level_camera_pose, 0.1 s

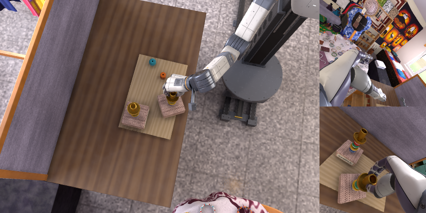R 77 1214 391, 0 100 0, -97 0 25, 20, tips 15 29 124, 24 65 125, 6 62 125, -10 43 56, -22 42 51. L 621 857 243, -98 20 -6, -6 2 100, 96, tips 15 12 123, 21 -106 124, 4 -106 125, -13 -107 122, -28 -104 102. Camera 1409, 2 96 26, 100 -2 0
R519803348500600500403500525020t500500500i500500500m500500500r500500500l500500500 L655714311402520494494502600096t500500500i500500500m500500500r500500500l500500500

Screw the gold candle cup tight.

R519803347500600500404500528005t504526491i498487496m499489495
